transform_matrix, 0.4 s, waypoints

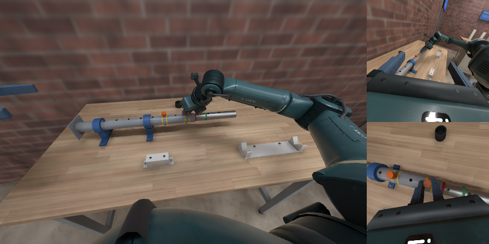R 532 -166 114, 55 18 -82, 28 -96 -2, 19. L 443 262 294, 14 -99 -7, -99 -14 1, 110. Base. Camera 111 -24 431, 73 -21 -65, -28 -96 0
right matrix: 0.787 0.280 0.550 0.532 0.217 -0.960 0.177 -0.166 0.577 -0.020 -0.816 0.114; gripper: 0.019
left matrix: 0.023 -0.990 0.138 0.443 -0.067 -0.139 -0.988 0.262 0.998 0.013 -0.069 0.294; gripper: 0.110
base: 0.000 0.000 0.000

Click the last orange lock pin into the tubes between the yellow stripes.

right matrix: 0.792 0.279 0.543 0.531 0.216 -0.960 0.179 -0.165 0.571 -0.025 -0.820 0.115; gripper: 0.031
left matrix: 0.022 -0.990 0.138 0.442 -0.067 -0.139 -0.988 0.262 0.998 0.013 -0.069 0.294
